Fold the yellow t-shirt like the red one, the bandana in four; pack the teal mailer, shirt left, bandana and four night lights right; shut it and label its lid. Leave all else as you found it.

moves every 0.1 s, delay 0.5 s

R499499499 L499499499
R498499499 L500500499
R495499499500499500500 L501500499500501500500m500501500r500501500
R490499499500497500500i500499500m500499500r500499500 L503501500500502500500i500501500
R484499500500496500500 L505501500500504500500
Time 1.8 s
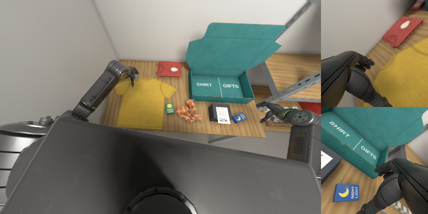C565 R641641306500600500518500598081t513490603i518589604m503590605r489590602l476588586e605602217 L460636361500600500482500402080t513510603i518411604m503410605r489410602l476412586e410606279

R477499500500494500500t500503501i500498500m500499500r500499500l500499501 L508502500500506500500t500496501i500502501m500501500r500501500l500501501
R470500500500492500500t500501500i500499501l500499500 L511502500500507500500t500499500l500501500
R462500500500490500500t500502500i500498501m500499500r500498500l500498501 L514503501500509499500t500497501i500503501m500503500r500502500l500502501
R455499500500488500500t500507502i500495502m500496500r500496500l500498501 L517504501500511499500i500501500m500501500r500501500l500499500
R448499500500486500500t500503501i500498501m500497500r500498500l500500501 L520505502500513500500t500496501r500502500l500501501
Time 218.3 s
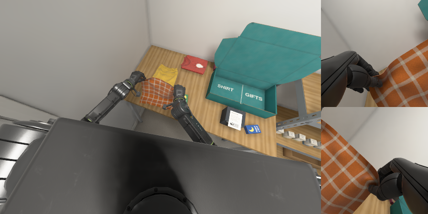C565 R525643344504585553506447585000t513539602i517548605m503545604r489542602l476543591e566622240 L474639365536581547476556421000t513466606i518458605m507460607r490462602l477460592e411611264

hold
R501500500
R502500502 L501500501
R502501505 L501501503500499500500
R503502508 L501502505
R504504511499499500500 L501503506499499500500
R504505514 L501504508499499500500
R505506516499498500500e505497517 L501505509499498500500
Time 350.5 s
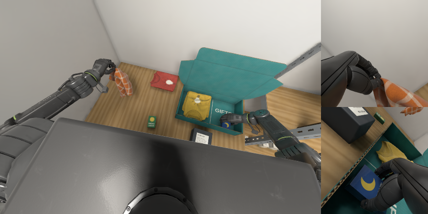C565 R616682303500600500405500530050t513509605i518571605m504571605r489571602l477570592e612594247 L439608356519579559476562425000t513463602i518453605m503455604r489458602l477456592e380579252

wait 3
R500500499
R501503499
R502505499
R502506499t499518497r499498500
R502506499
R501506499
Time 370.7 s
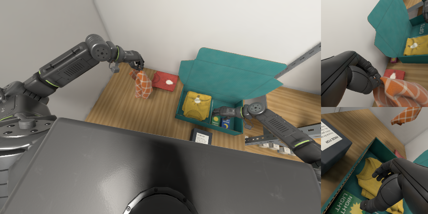C565 R594664307496600501407496537054t513506605i518572605m503573605r490573602l478572592e621584237 L475604352514599508414516451000t513462602i517453605m504454604r489459602l477457592e391575291

R488489498498505506500t500505500i500497500m500499500l499503499 L531497494500518500500
R487489498498504506500t500501500i500499500 L531497494500518501500
R487490498499504505500t500503500i500498500m500499500l499503499 L532497494500517501500
R486491497499505505500t500499500i500501500r500499500 L532497494500517501500
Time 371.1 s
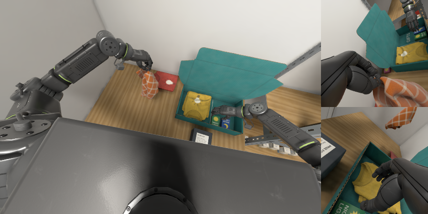C565 R591659307491600500410492542053t512506605i518572605m503572605r490573602l477571593e622582236 L485604350515599505406516470000t513462602i517453605m503454604r489459602l477457592e398579297

R486492497499505505500 L530496494500516500500e528496520
R486492497499505505500t500499500i500501500 L528497494500515500500e525491520
R487493497499504505500i500499500 L525497494501514500500e522489518
R487494497499503504500i500499500 L523498495501513500500e521490516
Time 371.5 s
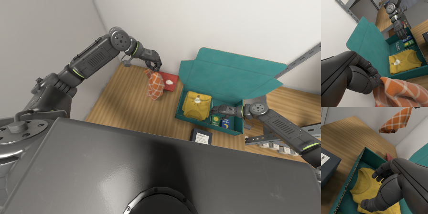C565 R587656306484599499413487547050t513509605i518570605m503571605r490572602l478570593e623580234 L496603348515599501402515490000t512462602i517453605m503454604r489459602l477457592e407581304

R489496497499503503500 L520498495500511500500e519491513
R490497498499503503500 L517498496500509500500e517492511
R492497498m500499500 L513498496500507500500e513492509
R493498498500501502500 L510498497500506500500e511492508
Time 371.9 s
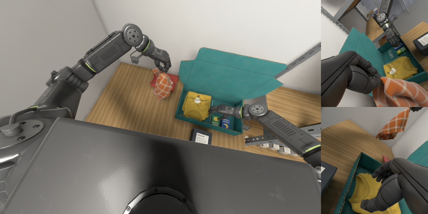C565 R582653306479598498416483552050t513508605i518571605m503571605r490571602l478570593e623579233 L506602347514599498401514509000t512462602i517453605m503454604r489459602l477457592e416581311

R495498498500501501500 L507499497500504500500e507492506
R496499499500501501500 L504498498e504492505
Le502494503
L500499499
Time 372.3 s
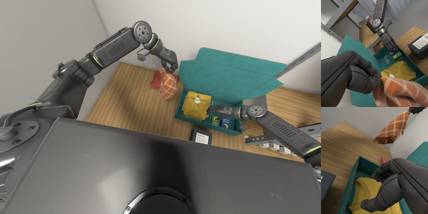C565 R578652305475597498419480555050t513508605i518570605m503571605r490571602l478570593e623579232 L513602345514599497403514521000t512462602i517453605m503454604r489459602l477457592e423577316

hold
hold
hold
hold
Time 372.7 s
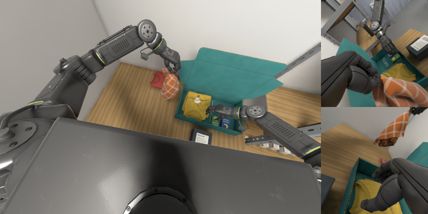C565 R577652305474596498420479556049t513508605i518570605m503570605r490571602l478570593e623579231 L515602345513599496404514526000t512462602i517453605m503454604r489459602l477457592e425575318

hold
hold
R498499499
R497499499
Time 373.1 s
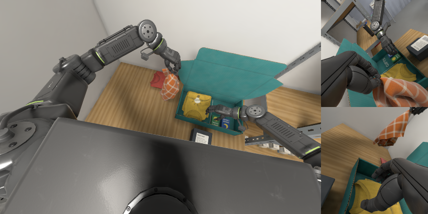C565 R577652305473596498420479556049t513508605i518570605m503570605r490571602l478570593e623579232 L516602345513599496404514526000t512462602i517453605m503454604r489459602l477457592e425574318

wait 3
R499499499499500501500
R498498499
R497497500498501503500 L499498499
R496496501498502504500r499499500l499503499
R495495502496504506500t500501500l499502499 L499497499
R494495502495504507500t500500499r500499500l499503499 L499497499500501500500
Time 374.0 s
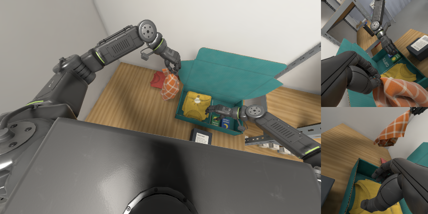C565 R577652305473596498420479556049t513508605i518570605m503570605r490571602l478570593e623579232 L516602345513599496404514526000t512462602i517453605m503454604r489459602l477457592e425574318

R492494503494505509500t500505500i500497500m500498500l499502499
R490493504493506511500t500501500i500499500m500499500l499504499 L498497499
R488491505492507512500l499502499 L498496499
R486491506491507514500r500499500l499502499 L498496499
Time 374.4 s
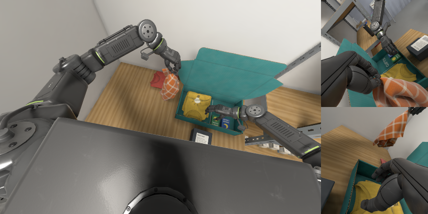C565 R576651305471596496421478558049t513508605i518570605m503570605r490571602l478570593e623580232 L516602345513599496404514526000t512462602i517453605m503454604r489459602l477457592e425574318

R485491507490508515500 L499496499
R483492507490508515500l499501499 L499496499
R482492508489508515500l499502499 L499495499
R482493508490508515500t500501500i500499500m500499500r500499500l499505498 L499495499
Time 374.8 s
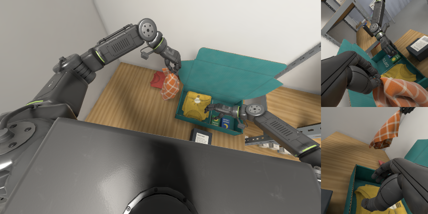C565 R573650306461592492427475563045t513511604i518568605m503569605r490570602l477570593e622582233 L516601345513599496405514526000t512462602i517453605m503454604r489459602l477457592e426574318

R481494509490508516500l500503499e492513508 L499495498
R481496509490508516500l500505498 L499495498
R480497509490508516500l499502499 L499495499
R480497509489508515500l499502499 L499495499
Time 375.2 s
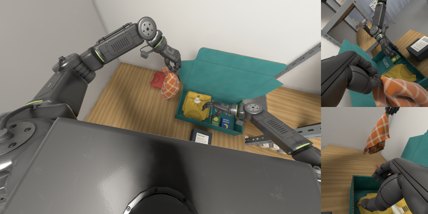C565 R568646308446583486437471572046t512510605i518569605m503569605r490569602l477568593e620585234 L516600345513599496405514526000t512462602i517453605m503454604r489459602l477457592e426573319

R479498509490509515500l499501499 L499496499
R478500510490509515500l499502499 L499496499
R477501510490508515500l499502499 L499496499
R477501511490508515500t500501500i500499500r500499500l499505498e479523504 L499495499
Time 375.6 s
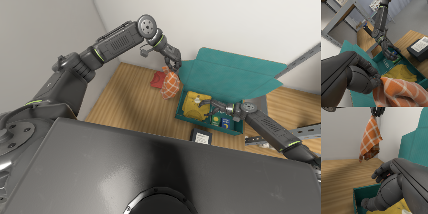C565 R562644311430570483450470581045t513511605i517568605m503568605r490569602l478569593e617589236 L516598345513599496405514526000t512462602i517453605m503454604r489459602l477457592e426573319

R476501512489508515500m500499500l499502499e477523504 L499495499
R475502513490509515500l499502499e474525503 L499495499
R473502514490509516500l499502499e472525503 L499495498
R472502514490509516500l499502498e469525503 L499496498e498493502
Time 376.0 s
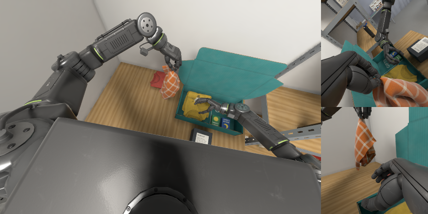C565 R556643314419556482461472588045t513511605i517568605m503568605r490568602l478568594e613595238 L516597345513599496405514527000t512462602i517453605m503454604r489459602l477457592e426572319

R472502515490508515500e469523505 L499496499
R472502515490508515500e468521505 L499496499
R473502515490507514500e468520505 L499496499
R474502514491507513500 L499496499
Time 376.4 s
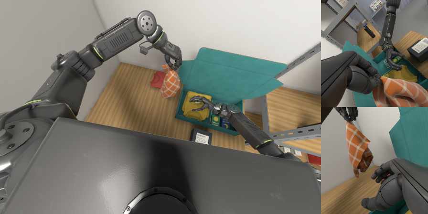C565 R547643319408536485476479595043t513511605i517567605m503567605r490568602l478567594e606602239 L516596345513599496405514527000t512462602i517453605m503454604r489459602l477457592e426571319

R477501512492506511500 L499496499
R480501510493506509500
R484501508495505507500 L500497499
R487501506496504506500
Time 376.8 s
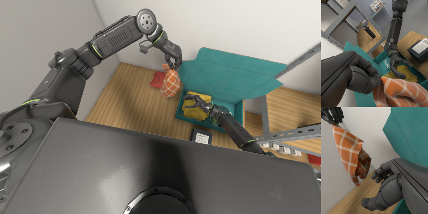C565 R538643325402517490488487598043t513512605i517567605m503567605r490568602l477568592e596610240 L516594345513599496405514527000t512462602i517453605m503454604r489459602l477457592e425570320

R490501504e485506502 L500498498
R493500503498502503500e487505501
Re491504500
hold
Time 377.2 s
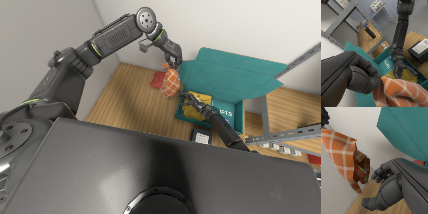C565 R531644329400504496496495600043t513512605i517567605m503567605r490568602l477569592e587615241 L516593345513599496405514526000t512462602i517453605m503454604r489459602l477457592e425569320

hold
L500499499
hold
hold
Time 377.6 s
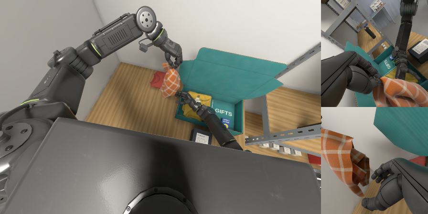C565 R526644332400497500500500600043t513512605i517567605m503567605r490568602l477569592e583617242 L516593345513599496405514526000t512462602i517453605m503454604r489459602l477457592e425569320

hold
hold
R501499499
hold
hold
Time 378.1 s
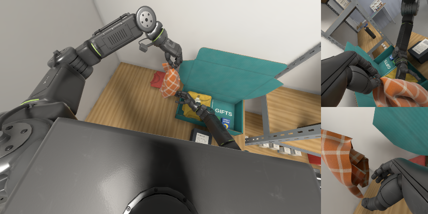C565 R526644332400496501501500600043t513512605i517567605m503567605r490568602l477569592e582618242 L516593345513599496405514526000t512462602i517453605m503454604r489459602l477457592e425569320

hold
hold
R498500499t500501500i500499500m500499500r500499500l500499500
R496500499500499500500t500502500i500498500m500498500r500498500l500498500
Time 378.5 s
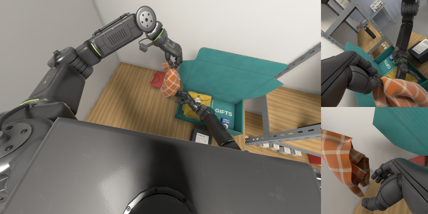C565 R526644332400496501501500600043t513512605i517567605m503567605r490568602l477569592e582618242 L516593345513599496405514526000t512462602i517453605m503454604r489459602l477457592e426569320

R492499498500498500500t500505500i500497500
R489499498t500502500m500498500r500498500l500498500
R485499498500497501500t500503500i500498500r500497500l500498500
R483499499500497501500t500508498i500495499m500497499r500496500l500497500
R482499499501497501500t500501500i500499500m500499500
R482499499501497501500t500505500i500497500m500498500r500498500l500497500
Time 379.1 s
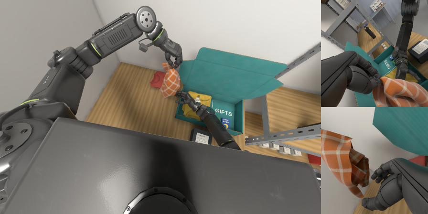C565 R526644332400496501501500600042t513512605i517566605m503566605r490567602l477568592e581618242 L516593345513599496405514526000t512462602i517453605m503454604r489459602l477457592e426569320

R483499499t500499501i500499501
R483498498500499500500t500502500i500499500r500498500
R484498498t500507498i500496499m500497499r500499500l500499500
R485498498t500499500i500499500m500498500
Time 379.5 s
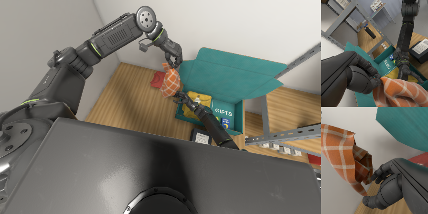C565 R521644332400495498498500600033t513517604i517563605m503564605r490563602l477565592e580618243 L516593345513599496405514526000t512462602i517453605m503454604r489459602l477457592e426569320

R488499499
R491499499
hold
hold
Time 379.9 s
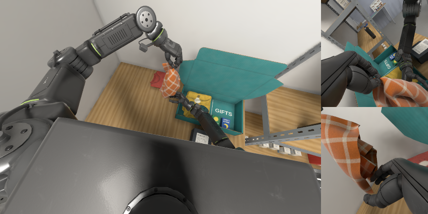C565 R516644332400495495495500600029t513520604i517561606m504562605r490561602l477563592e577619244 L516593345513599496405514526000t512462602i517453605m503454604r489459602l477457592e426569320

hold
hold
Rt500504500i500494500m500495500r500495500l500495500
R500500500
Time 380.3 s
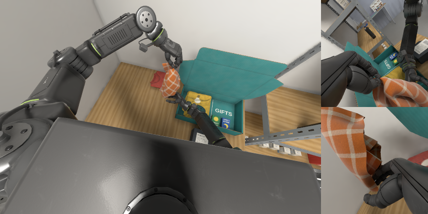C565 R511643331400495495495500600028t513519604i517560605m504560605r490561602l477562592e575619244 L516593345513599496405514526000t512462602i517453605m503454604r489459602l477457592e426569320

Rt500504500i500494500m500495500r500495500l500495500
R499499501t500504500i500494500m500495500r500495500l500495500
Rt500504500i500494500m500495500r500495500l500495500
Rt500504500i500494500m500495500r500495500l500495500
Rt500504500i500493500m500495500r500495500l500495500
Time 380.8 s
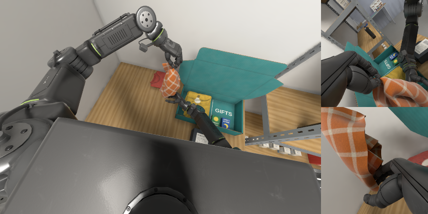C565 R511643331400495495495500600024t513521604i517557606m504558605r490558602l477559592e575619244 L516593345513599496405514526000t512462602i517453605m503454604r489459602l477457592e426569320

Rt500504500i500493500m500495500r500495500l500495500
Rt500504500m500495500r500495500l500495500
Rt500505500m500495500r500495500l500495500
Rt500505500i500496499m500495500r500495500l500495500
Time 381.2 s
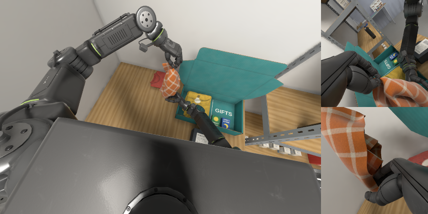C565 R510643332400495495495500600014t513525604i517550606m504552605r490552602l477554592e574619245 L516593345513599496405514526000t512462602i517453605m503454604r489459602l477457592e426569320

Rt500506500m500495500r500495500l500495500
Rt500507500m500495500r500495500l500495500
Rt501512496i499493497m500497498
Rt502522491i498487494m500494496
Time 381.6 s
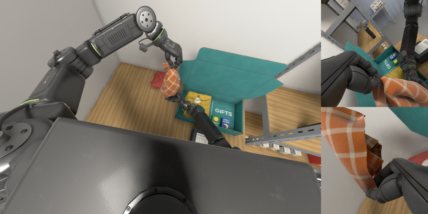C565 R510643332400495495495500600002t513529605i517542605m504546605r490546602l477548592e574619245 L516593345513599496405514526000t512462602i517453605m503454604r489459602l477457592e426569320

Rt503529486i498482492m501492495
hold
Rt505525488i495487493
Ri497486493
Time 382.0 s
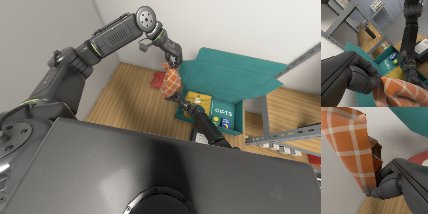C565 R510643332400495495495500600000t512531606i518543606m503541607r490539602l477541592e574619245 L516593345513599496405514526000t512462602i517453605m503454604r489459602l477457592e426569320

hold
hold
hold
hold
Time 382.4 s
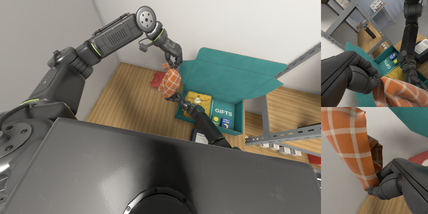C565 R510643332400495495495500600000t511535604i518540605m505541606r490538602l477540592e574619245 L516593345513599496405514526000t512462602i517453605m503454604r489459602l477457592e426569320

hold
hold
hold
hold
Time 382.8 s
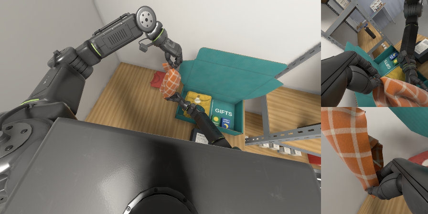C565 R510643332400495495495500600000t511535604i519541605m505541606r490538602l477540592e574619245 L516593345513599496405514526000t512462602i517453605m503454604r489459602l477457592e426569320

hold
hold
hold
hold
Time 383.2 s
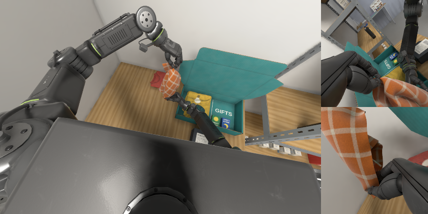C565 R510643332400495495495500600000t511535604i519541605m505541606r490538602l477540592e574619245 L516593345513599496405514526000t512462602i517453605m503454604r489459602l477457592e426569320

hold
B498501500
B490505502
B476510504
